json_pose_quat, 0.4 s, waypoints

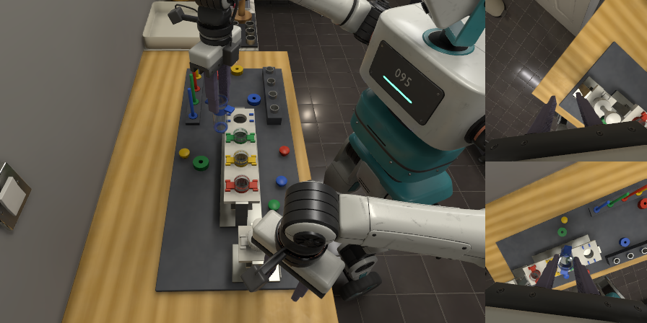R 527 -153 268, 1 0 -100, -77 -64 -1, 37. L 548 268 195, 0 0 -100, 47 -88 0, 50. Base. Camera 691 401 777, -23 -57 -79, -93 36 2
{"right": {"position": [0.527, -0.153, 0.268], "rotation": [0.003, -0.905, 0.425, -0.001], "gripper": 0.037}, "left": {"position": [0.548, 0.268, 0.195], "rotation": [0.000, 0.970, 0.242, -0.002], "gripper": 0.050}, "base": [0.000, 0.000, 0.000]}

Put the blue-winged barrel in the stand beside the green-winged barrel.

{"right": {"position": [0.476, -0.189, 0.265], "rotation": [0.001, -0.967, 0.254, 0.002], "gripper": 0.032}}
